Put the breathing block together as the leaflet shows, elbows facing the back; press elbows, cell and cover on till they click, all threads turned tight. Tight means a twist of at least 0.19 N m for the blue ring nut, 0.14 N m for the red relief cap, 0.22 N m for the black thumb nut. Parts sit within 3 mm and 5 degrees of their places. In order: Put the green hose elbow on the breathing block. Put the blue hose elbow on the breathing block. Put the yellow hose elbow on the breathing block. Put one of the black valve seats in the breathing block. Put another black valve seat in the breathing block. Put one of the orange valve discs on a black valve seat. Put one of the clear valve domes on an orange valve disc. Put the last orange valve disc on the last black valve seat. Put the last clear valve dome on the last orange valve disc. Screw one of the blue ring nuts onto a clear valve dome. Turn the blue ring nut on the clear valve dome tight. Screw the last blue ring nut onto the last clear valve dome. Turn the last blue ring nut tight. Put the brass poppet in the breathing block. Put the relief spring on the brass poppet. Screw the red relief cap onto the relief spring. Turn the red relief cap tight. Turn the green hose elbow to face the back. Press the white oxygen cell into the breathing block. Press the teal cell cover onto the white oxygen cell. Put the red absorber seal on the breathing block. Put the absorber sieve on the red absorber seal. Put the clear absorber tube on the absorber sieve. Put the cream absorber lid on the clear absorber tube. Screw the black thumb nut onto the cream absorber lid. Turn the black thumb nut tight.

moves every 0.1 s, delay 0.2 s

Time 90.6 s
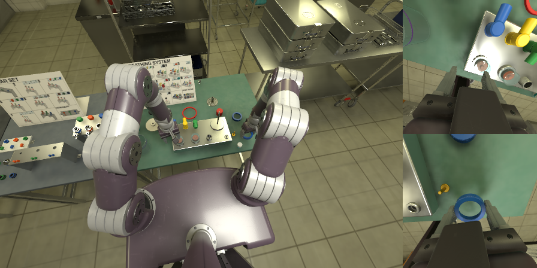C562 R566707359501600501593499537067e559583338 L457691343500600500592500539060e454567321

R452485492500459501500 L445496471499468500500
R453486491500459501500 L447496472499469501500
R454487492500459500500 L453497475500472501500
R453488492500459500500 L461497479500477501500
R452489492499459501500 L472497486500484500500
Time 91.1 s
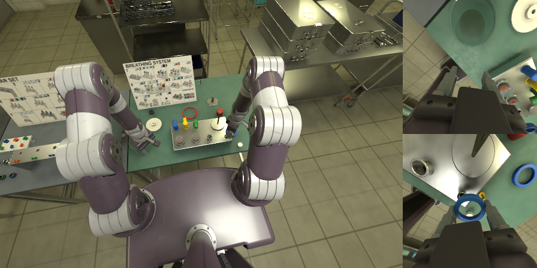C562 R542697357500600501545499589067e541572336 L429689329501600500556500583060e432563316

R452489493499459501500 L483498491500490500500
R453490493500459501500 L492499496
R453491492500459501500
R453492492500459500500
R453493492500459500500
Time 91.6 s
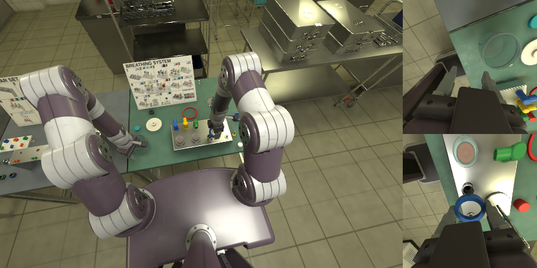C562 R517691354500600501472499596067e524568331 L416688322500600500532500595060e422562311

R453495492500459501500
R453497492500459501500
R453498492500459501500
R453500492500459500500
R457503493500462500500
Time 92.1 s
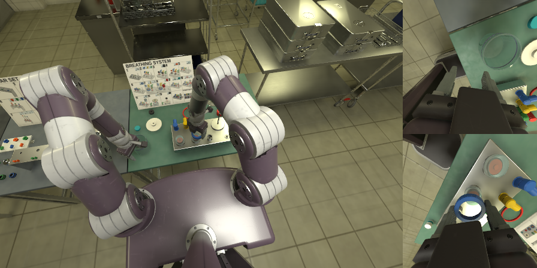C562 R493688350500600501414500551067e508567325 L416688322500600500532500595060e421562311

R462505494500467501500
R472505495500475501500
R482503496500484501500 L501499499
R491502497500491501500
R495501498500495501500
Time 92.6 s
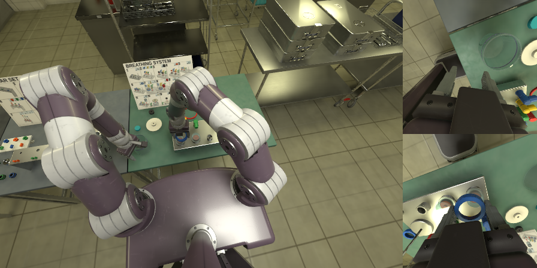C562 R472690348500600501400500490067e496572321 L416688322500600500533500595060e422562311

hold
R500499499500499500500
hold
hold
hold
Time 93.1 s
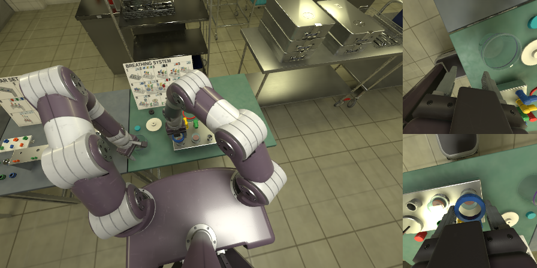C562 R469691347500600500402500481067e494574321 L416688322500600500533500595060e421562311

hold
hold
R503500500 L503499500
hold
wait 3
R501504500
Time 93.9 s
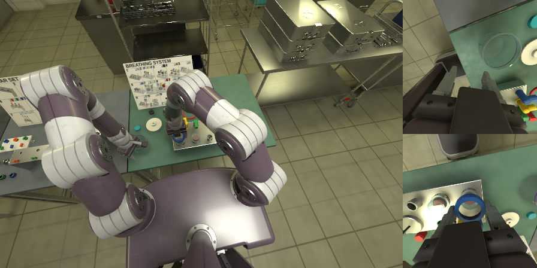C562 R469691347500600500402500481067e494574321 L417688323500600500533500595060e422562311

R502510501
R502514501
R501514500
R501514499
R501514499
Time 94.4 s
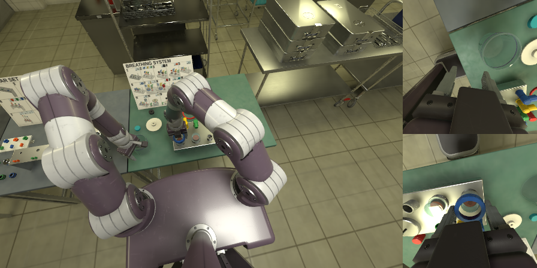C562 R470696348500600500402500481067e494577322 L417688323500600500533500595060e422562311

R501514499
R501513499
R501512500
R501510499500502500500
R501505500500510500500
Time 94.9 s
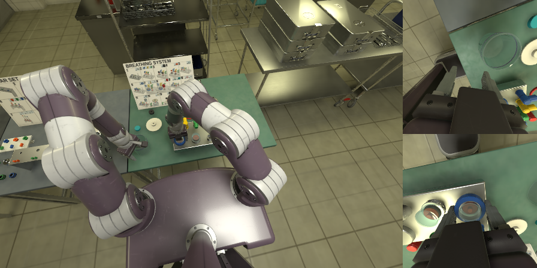C562 R470704348500600500402500481067e492583324 L417688323500600500533500595060e422562311

R502501499500520499500
R502501499500536500500
R502501499500550500500
R502501499499557500500
R502501499499558501500
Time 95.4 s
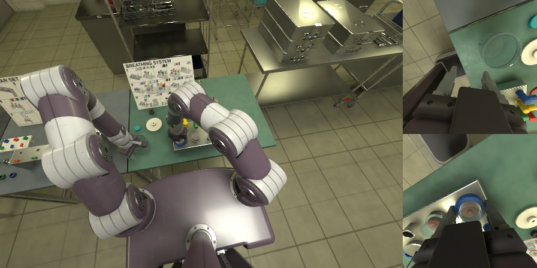C562 R469706348500600500402500520067e492586325 L417688323500600500533500595060e422562311

R502501499500559501500
R502501499500559501500
R502501499499559501500
R502501499499559501500
R502501499500559500500
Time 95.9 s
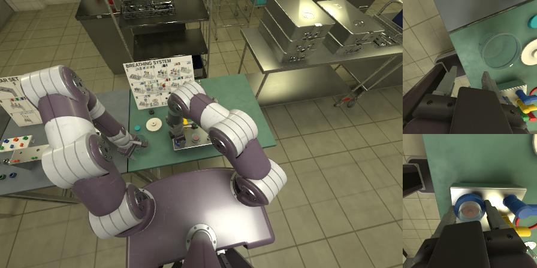C562 R470706348500600500471500596067e492586325 L417688323500600500533500595060e422562311

R502501500499559500500
R501501500499559501500
R501501500499558501500
R501501500499558501500
R501501500499559501500
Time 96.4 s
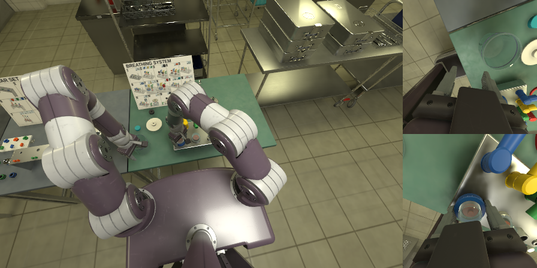C562 R470706348501600501570499571067e492586325 L417688323500600500533500595060e422562312

R502501500500559502500
R502501500500559502500
R502501500500559502500
R502501500500559502500
R502501500500559502500
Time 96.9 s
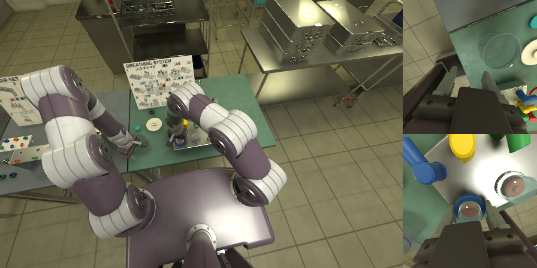C562 R470706348501600500596499472067e492586325 L417688323500600500533500595060e422562312

R502501500501559502500
R502501500501559501500
R502501500501559501500
R502501500501558501500
R502501500501555501500
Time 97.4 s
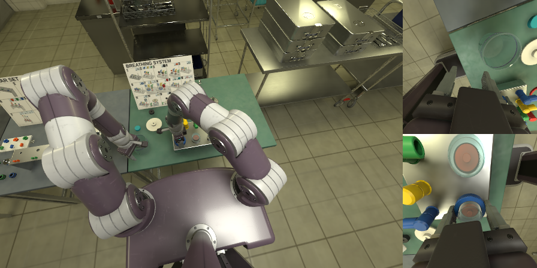C562 R469706347500600499521499402067e491586325 L417688323500600500533500595060e422562311

R503501500501544500500
R503501500500530500500
R503501500500516500500
hold
hold
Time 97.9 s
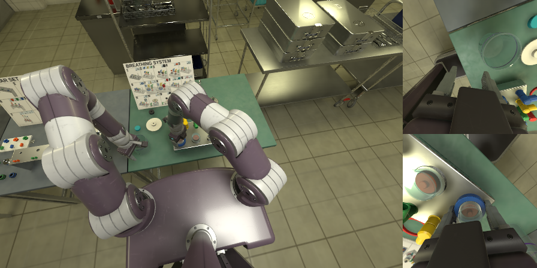C562 R469706348499600500446500416067e492586325 L417688323500600500533500595060e422562311

R501499500
hold
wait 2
R501499499
hold
hold
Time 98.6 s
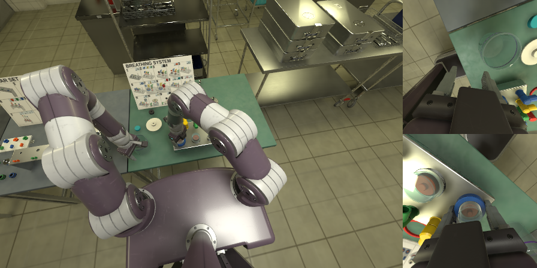C562 R469706348500600500444500417067e491586325 L417688323500600500533500595060e422562311

hold
R501499499500500500511
R502500499
hold
R502500499
R502500500500499500500
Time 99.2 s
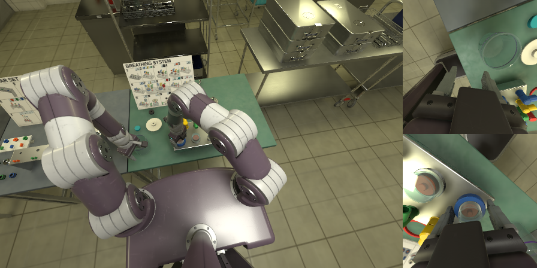C562 R469706348500600500444500417078e491586324 L417688323500600500533500595060e422562311

R501500500500491500500
R501499499501480500500
R501499499501465500500
R501499499500453500500
R501499499500447500500
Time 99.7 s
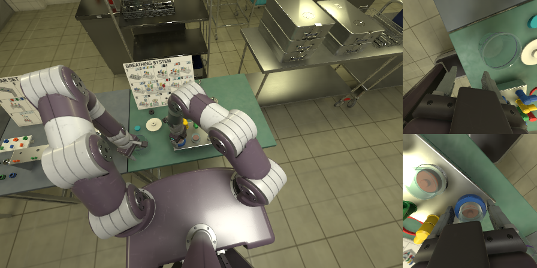C562 R469706348500600500457500410078e491586324 L417688323500600500533500595060e422562311

R501499499501445500500
R501499499501444500500
R501499499500443499500
R502499499500444499500
R501500499500444500500
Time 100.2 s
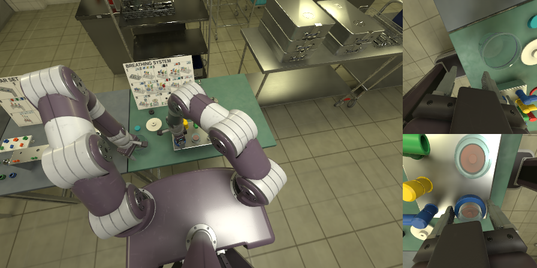C562 R469706347500600500548500413078e491586324 L417688323500600500533500595060e422562311

R501500499500444500500
R501499500501444500500
R501499500501444500500
R502499499500444500500
R502499499500444499500
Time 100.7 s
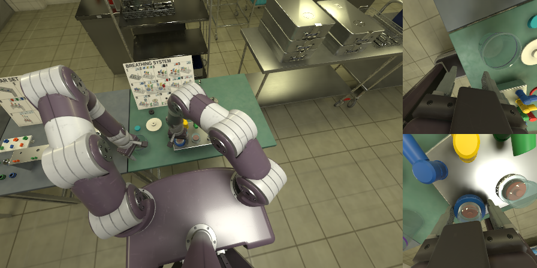C562 R470706347500600500600500498078e491587324 L417688323500600500533500595060e422562311

R501499500501444500500
R501499500501444500500
R502499499500444499500
R501499499500444499500
R501500499501444500500
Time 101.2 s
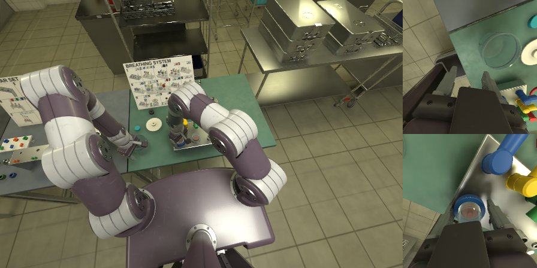C562 R470706348500600500553500585078e492586324 L417688323500600500533500595060e422562311

R501499500501445500500
R501499500500448500500
R501499499500459500500
R501499499501472500500
R501499500501486500500
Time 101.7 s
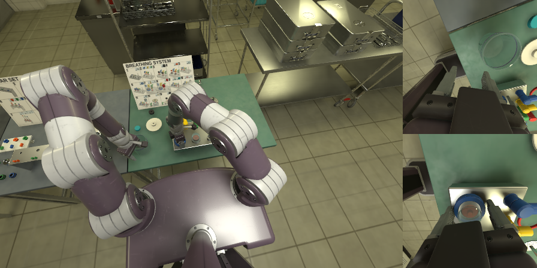C562 R470706348500600500456500590078e492587325 L417688323500600500533500595060e422562311

R501499499500496500500
hold
hold
R501500500500500500479
hold
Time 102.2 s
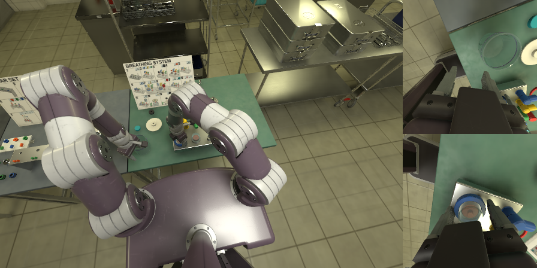C562 R470706348500600500434500575078e492586324 L417688323500600500533500595060e422562311

R501499499
hold
hold
R501499499500502500500
R501499499500509500500
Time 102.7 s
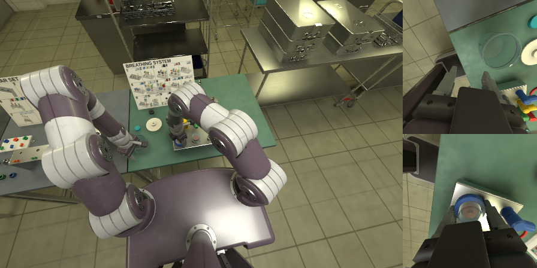C562 R470706348500600500434500575065e492587324 L417688323500600500533500595060e422562311

R501499499500520500500
R501499499500535500500
R501499499500547501500
R501499499500553501500
R501499499500556501500
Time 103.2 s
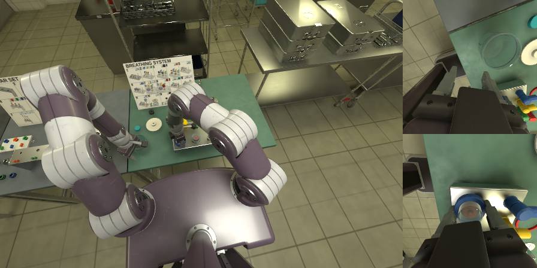C562 R470706348500600500467500595065e491587324 L417688323500600500533500595060e422562311

R501499500500556501500
R501499500500556501500
R501499500499556501500
R501499500499556501500
R501499500499556501500
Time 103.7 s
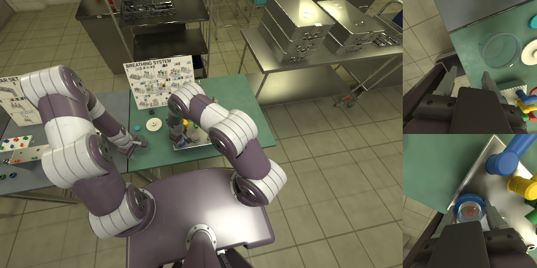C562 R470706348501600501564499577065e492587325 L417688323500600500533500595060e422562311

R501499500499557501500
R501499500500557501500
R501499500500556501500
R501499501500556502500
R501499501500556502500
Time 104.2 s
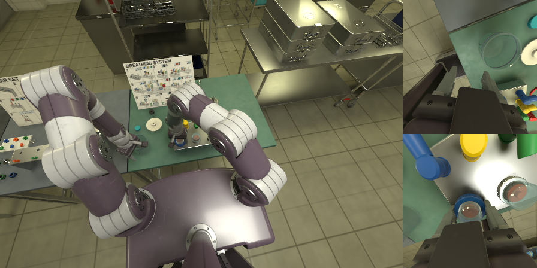C562 R470707347501600500599499484065e491587324 L417688323500600500533500595060e422562311

R502499500500556501500
R502499500500556501500
R502499500500556501500
R502499500500556501500
R502499500500556501500
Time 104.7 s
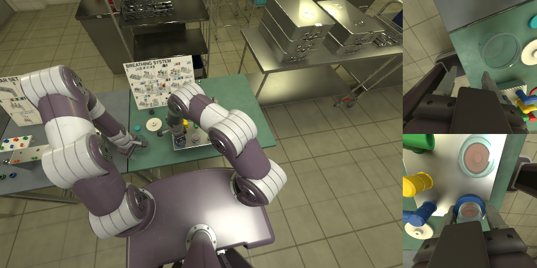C562 R469707347500600499536499407065e492587324 L417688323500600500533500595060e422562311

R502499500500553500500
R502499500500541500500
R502499500500528500500
R502499500500514500500
hold
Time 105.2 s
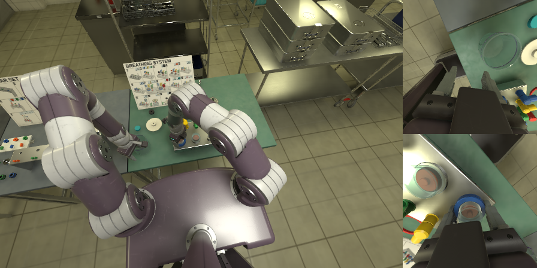C562 R469707348500600500451500413065e492587325 L417688323500600500533500595060e422562311

hold
R502499499500500500513
hold
hold
R501499500500498500500
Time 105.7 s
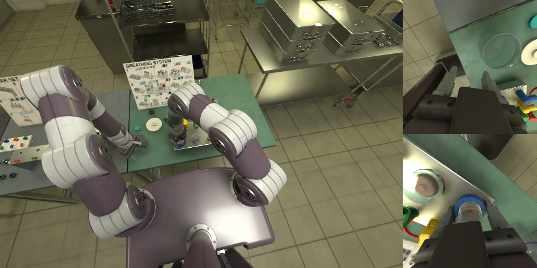C562 R469707348500600500444500417078e492587325 L417688323500600500533500595060e422562311

R501499499501490500500
R501499499501479500500
R501499499500464500500
R501499499500451500500
R501499499500444500500
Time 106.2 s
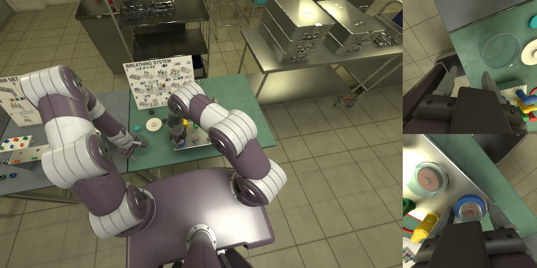C562 R469707348500600500463500407078e491587324 L417688323500600500533500595060e422562311

R501499499501442500500
R501500499501442500500
R501500499500442499500
R501499499500442499500
R501499500500442500500
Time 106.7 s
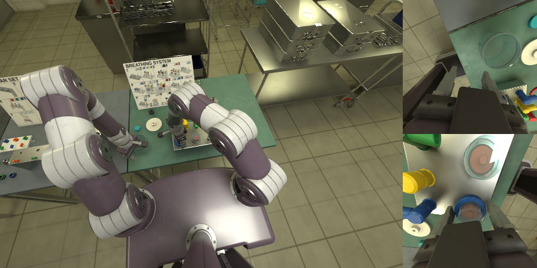C562 R469707347500600500561500421078e491587324 L417688323500600500533500595060e422562311

R502499499500442500500
R502499499501442500500
R501499499501442500500
R501499499500442500500
R501499500500442499500
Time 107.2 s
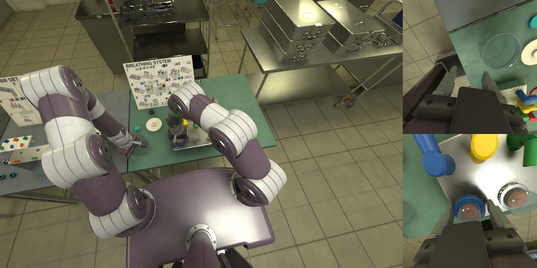C562 R470707347500600500599500516078e491587324 L417688323500600500533500595060e422562311

R501499500501442499500
R501499499501442500500
R501499499500443500500
R502499500500443500500
R501500500501445500500
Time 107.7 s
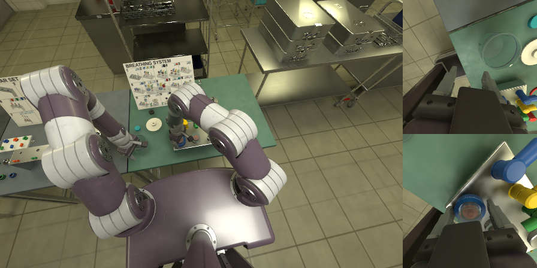C562 R470707347500600500533500594078e491587324 L417688323500600500533500595060e422562311

R501499500501457500500
R501499499500471499500
R501499499500485500500
hold
hold
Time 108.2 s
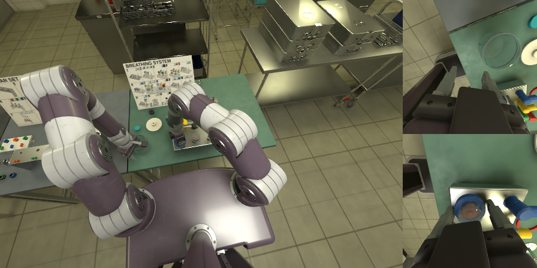C562 R470707348500600500458500591078e491587324 L417688323500600500533500595060e422562311

hold
R501499499500501500484
hold
R501499500
hold
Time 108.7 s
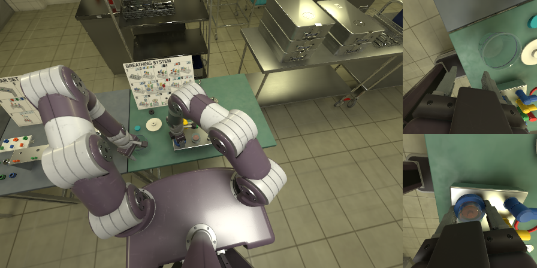C562 R470707347500600500457500590065e491587324 L417688323500600500533500595060e422562311

R501499500501500500495
R501499500501501500500
R501499500500508500500
R501499500500519500500
R501499500500534500500
R501499500500547500500
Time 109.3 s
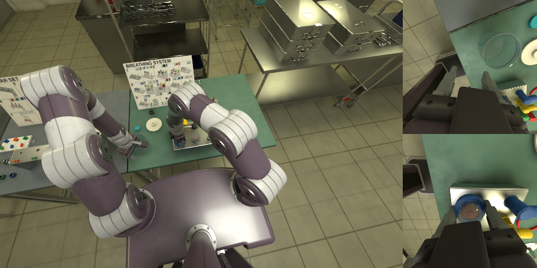C562 R470707348500600500464500593065e492587325 L417688323500600500533500595060e422562311

R501499500500553501500
R501499500500555501500
R501499500500556501500
R501499500500556501500
R501499500500555501500
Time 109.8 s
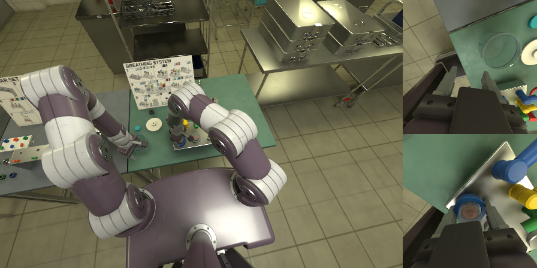C562 R470707348500600500550500586065e492587325 L417688323500600500533500595060e422562311

R501499500499555501500
R501499500499556501500
R501499500500556501500
R501499500500556501500
R501499500500555502500
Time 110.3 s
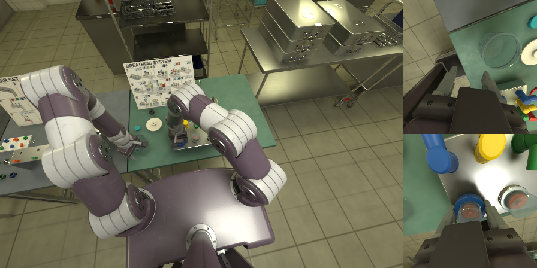C562 R470707347501600500600499502065e491587324 L417688323500600500533500595060e422562311

R501499500500551502500
R501499500500546501500
R501499500500535501500
R501499500500524501500
R501499500501517501500
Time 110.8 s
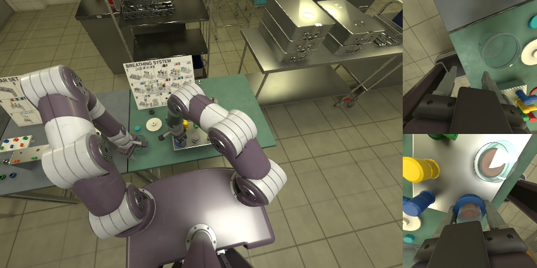C562 R469707347501600499563498423066e491587324 L417688323500600500533500595060e422562311

R501499500501511500500
R500499499500507500492
hold
hold
R501499499500502501500
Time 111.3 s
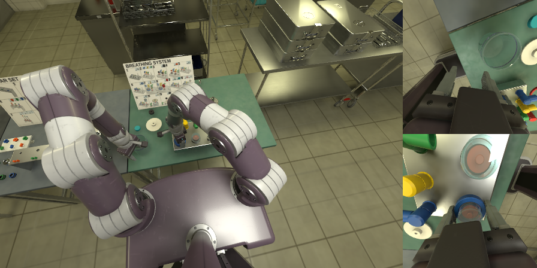C562 R469707347501600500548499412067e491587324 L417688323500600500533500595060e422562311

hold
hold
R501499499501502500521
hold
hold
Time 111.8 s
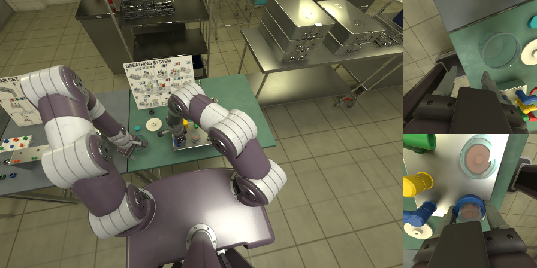C562 R469707347500600500547500412067e491587324 L417688322500600500533500595060e422562311

R501499499
R501494499
R502487500
R504477501500499500500
R509471504500498500500
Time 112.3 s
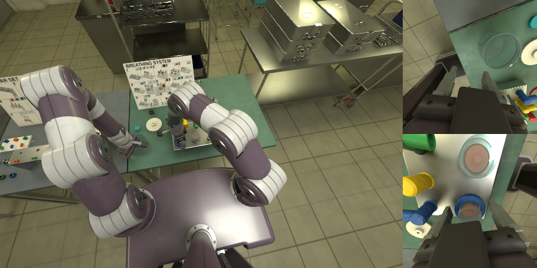C562 R469705347500600500546500411088e491586324 L417688322500600500533500595060e422562311

R523470512500496500500
R537474520500492500500
R547480525499490500500
R553485527500488499500
R556489527500487499500
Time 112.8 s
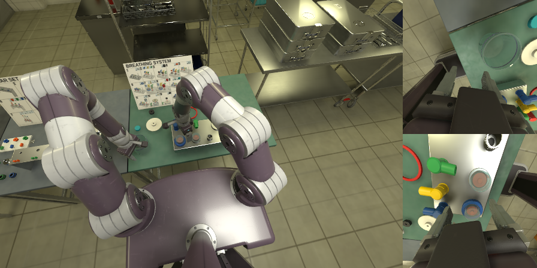C562 R480692354499600500553501416088e500574325 L417688323500600500533500595060e422562311

R557492525500486499500
R557493526501485499500
R557495527501485499500
R557498528500484498500
R556501528500482498500
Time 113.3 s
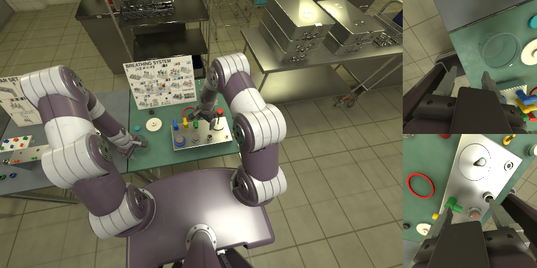C562 R509687368499600500573501432088e519569333 L417688323500600500533500595060e422562311

R555505530501480499500
R554511530501478499500
R552518529501476499500
R550524528501474499500
R547527527501473499500
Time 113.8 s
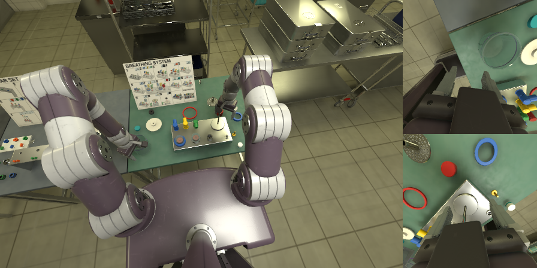C562 R537690383499600500592501462088e537575340 L417688322500600500533500595060e422562311

R543528525501473499500
R536526520502477499500
R528521515502482499500
R519514510501488499500
R512508506501492499500
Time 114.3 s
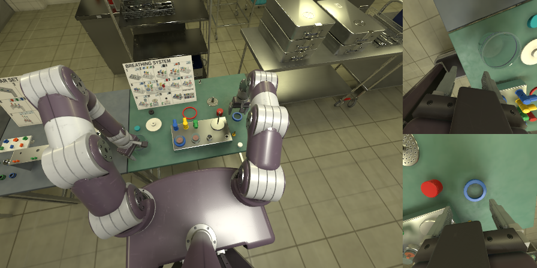C562 R558704396499600500600501506088e551595347 L417688322500600500533500595060e421562311

R507505503501495499500
R504502502501497499500
hold
hold
hold
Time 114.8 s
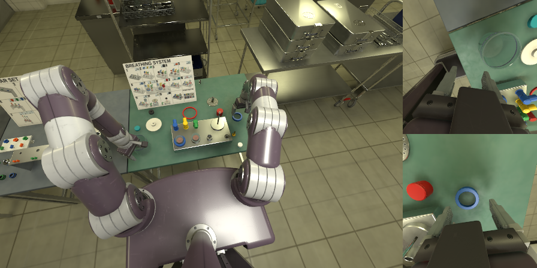C562 R563708399500600500598500517088e554603348 L417688322500600500533500595060e421562311

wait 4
R499499499
R498499499
hold
hold
hold
R499505499
